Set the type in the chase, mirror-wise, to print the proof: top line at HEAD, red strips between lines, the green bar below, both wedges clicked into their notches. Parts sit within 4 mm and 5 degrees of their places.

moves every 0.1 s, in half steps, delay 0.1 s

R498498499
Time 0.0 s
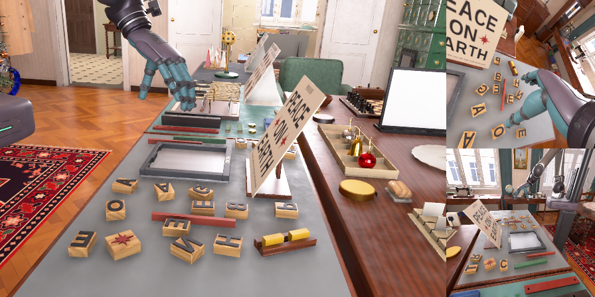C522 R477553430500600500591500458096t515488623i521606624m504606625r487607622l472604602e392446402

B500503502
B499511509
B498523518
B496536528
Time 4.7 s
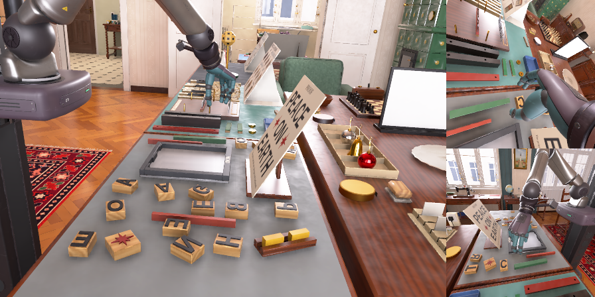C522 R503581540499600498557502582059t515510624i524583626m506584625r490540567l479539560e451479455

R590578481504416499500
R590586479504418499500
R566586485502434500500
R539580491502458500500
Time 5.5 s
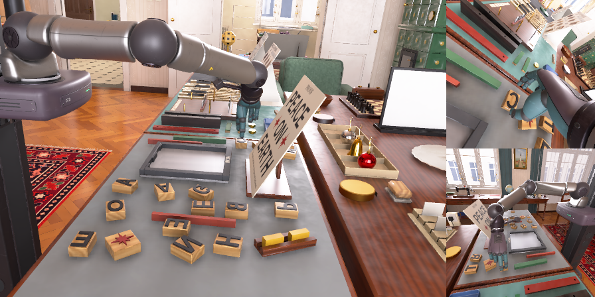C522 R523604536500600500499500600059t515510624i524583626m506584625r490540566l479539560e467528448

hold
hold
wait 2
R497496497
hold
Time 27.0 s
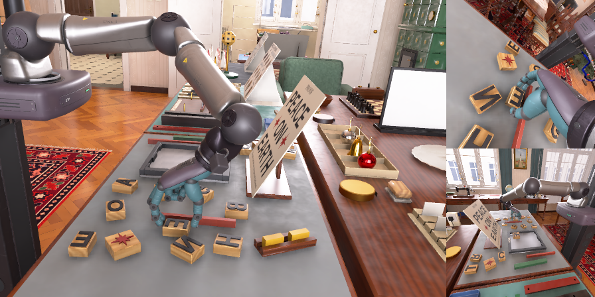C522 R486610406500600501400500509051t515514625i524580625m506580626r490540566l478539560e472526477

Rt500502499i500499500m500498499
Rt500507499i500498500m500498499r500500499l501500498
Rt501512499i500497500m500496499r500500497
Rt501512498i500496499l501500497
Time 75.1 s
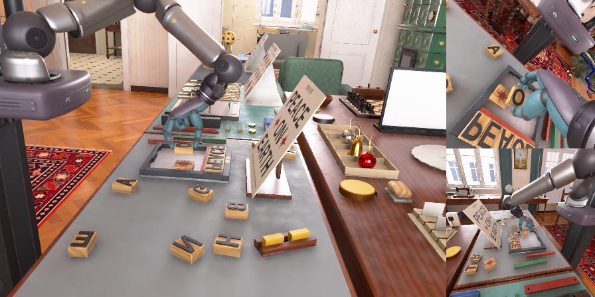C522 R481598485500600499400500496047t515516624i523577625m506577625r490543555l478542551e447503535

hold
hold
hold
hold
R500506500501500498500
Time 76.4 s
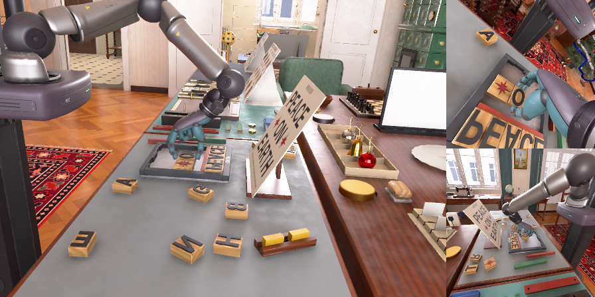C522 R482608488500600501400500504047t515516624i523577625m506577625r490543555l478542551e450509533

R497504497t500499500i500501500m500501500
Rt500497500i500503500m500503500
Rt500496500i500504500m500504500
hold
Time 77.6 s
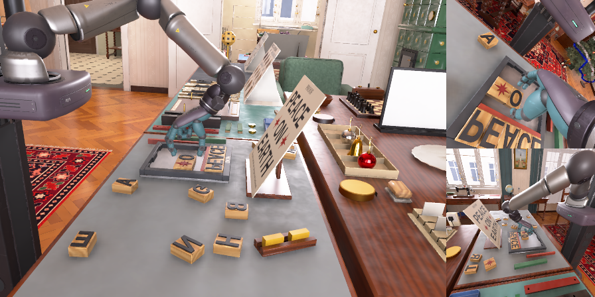C522 R482604486500600501400500502058t515510624i523583625m506583625r490541564l478540558e450507533

R511460397500424500500r500500502l501500501e496490501
R511482380498412500500r500499501
R512492374498404500500r500499501
R511498372498402500500l500499501
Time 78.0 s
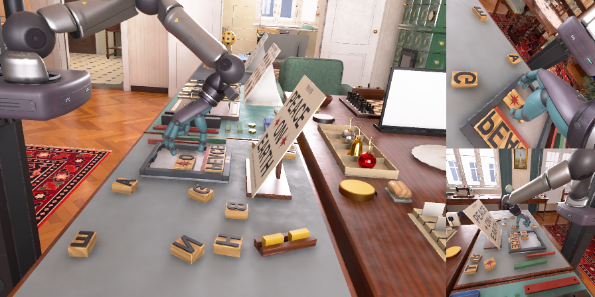C522 R484597471500600502407500463059t515510624i523584625m506584625r490540566l479540559e449504533

R513498372498402500500
R513498372498402499500
R513498370498402499500
R511498370498402499500
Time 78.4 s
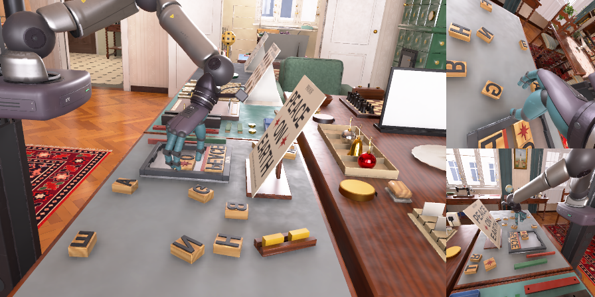C522 R486597451499600502439501421059t515510624i523584625m506584625r490540566l478539560e449502531

R511500370498402499500
R511500370498402499500
R511500370498402499500
R510500375498404499500
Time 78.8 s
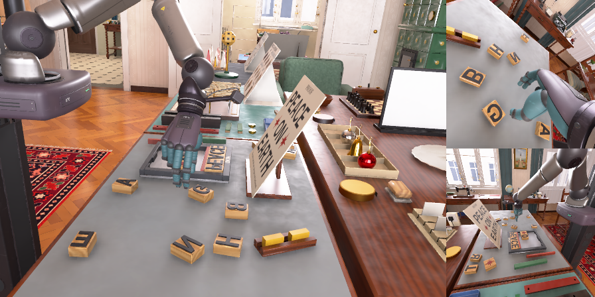C522 R488597431499600501488501401059t515510624i523584625m506584625r490540566l478539560e452494521

R509500381500410498500
R509500389499416496500
R510498395499422496500
R510496401499426496500
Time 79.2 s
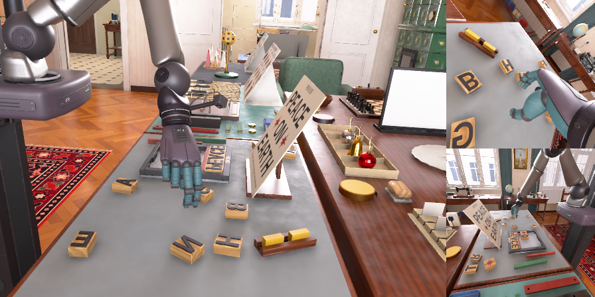C522 R490598412498600501536502407059t515510624i523584625m506584625r490540566l478539560e455480492

R511494407499428496500e423458276
R511496413501432496500e411476287
R512500417501436496500e400496298
R509508426501444496500e398514316
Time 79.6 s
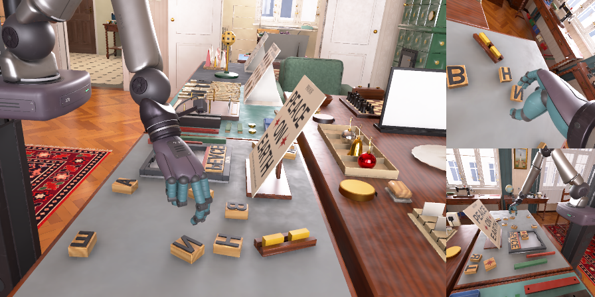C522 R492598398498600500569502427059t515510624i523584625m506584625r490540566l478539560e445472457

R505522443501460496500e431528364
R502534465501476496500e468534415
R501530485e494528458
Re502516483
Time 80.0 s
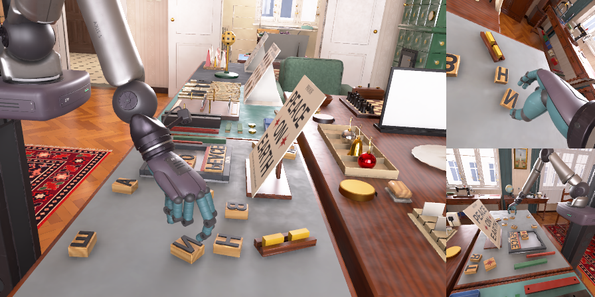C522 R493602389499600500583501444059t515510624i523584625m506584625r490540566l478539560e433474433

hold
hold
hold
hold
hold
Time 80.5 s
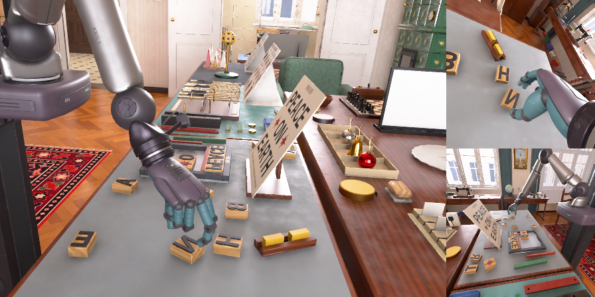C522 R493604389500600500583500445059t515510624i523584625m506584625r490540566l478539560e434476431

R499500502
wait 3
R499512502
R499524502
R499534504
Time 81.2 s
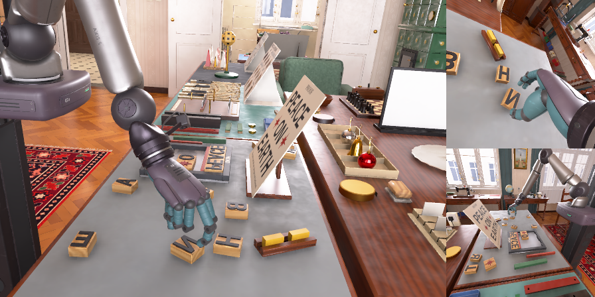C522 R493604389500600500583500445059t515510624i523584625m506584625r490540566l478539560e434477431

R501534504t500505500i500495500m500495500
R499526502
R499516502t500505500i500495500m500495500
Rt500504500i500495500m500495500
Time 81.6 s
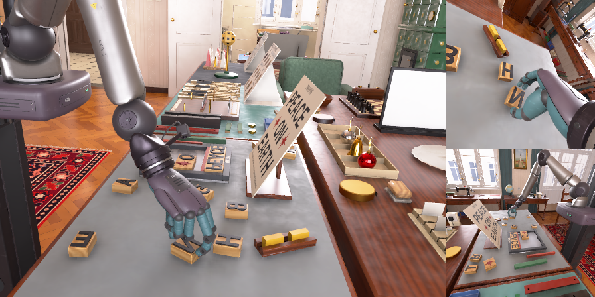C522 R493609390500600501583501445052t515513624i523580625m506580626r490540566l478539560e438480432

Rt500504500
Rt500502500i500499500m500499500
Rt501507499i500498500m500498499r500500498l501501498
Rt501512498i500496499m500496498r500500497
Rm500495498l501500497
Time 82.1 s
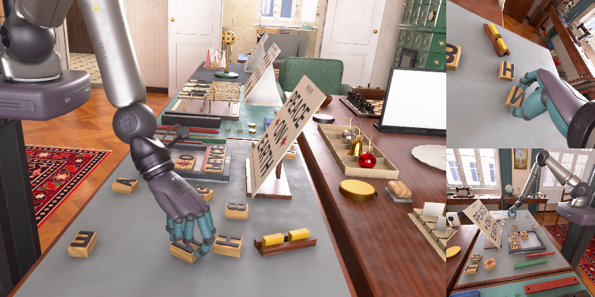C522 R493610390500600500583500445048t515515624i524578626m506578625r490540565l479539558e439481432

R498488500t501512499i499493499m500493499r500500497l501500498
R498464500r500500497l500500498
R498440517498494500500r500500497l500500498
R494422545496484501500i500494500r500500497l500500498
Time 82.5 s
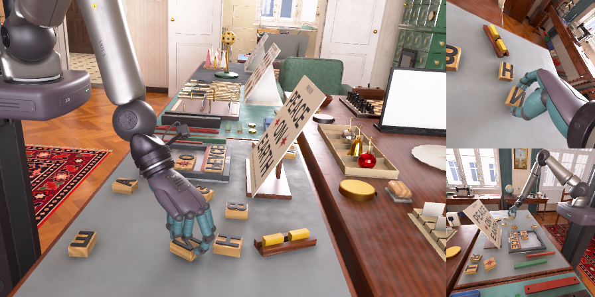C522 R493608390500600501583501445047t515516624i523577625m506577625r490540562l479540556e438480432

R492428582494470501500
R488452616493458504500m500495499r500501497l500501498
R486476641493448504500
R484492654491444504500
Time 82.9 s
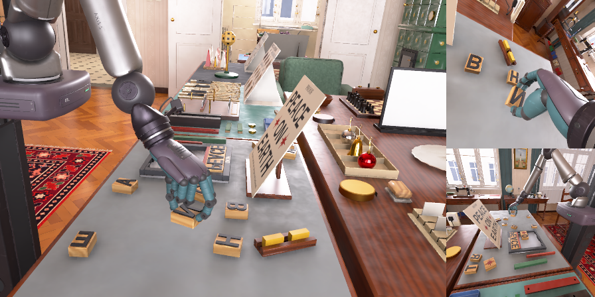C522 R492598402499600497591500459047t515516625i524577626m506577625r490540558l478540553e432470437

R481496658490446502500r500501498l500501498
R481498658492448502500
R481498658494454501500
R483500656496462499500r500502499
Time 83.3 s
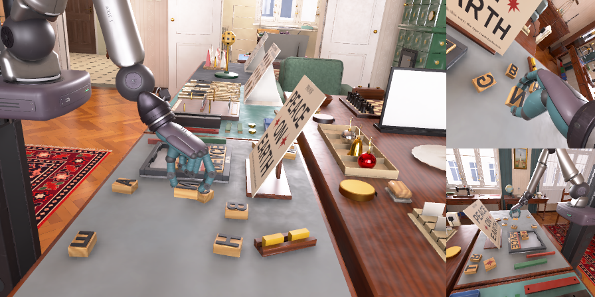C522 R490597427499600491599500487047t515516625i524577626m506577625r490541556l478541551e434465449

R483500656498470499500
R483500656500478500500
R482498654502486500500
R482498654504494501500
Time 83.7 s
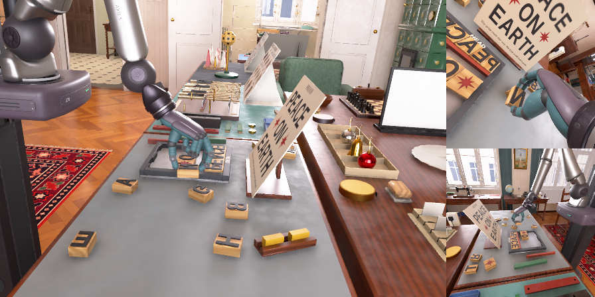C522 R487597451501599490600499504047t515516625i524577626m506577625r490543556l478541551e437462464

R482498654506502501500
R482500654508508500500
R484500654510512500500
R483498650510514500500
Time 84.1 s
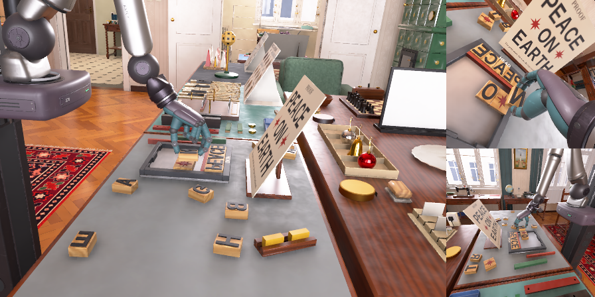C522 R485597476501600493600499503047t515516625i524577626m506577625r490543556l478541551e437461481

R485506631510514500500
R488518597
R493524557
R496518528
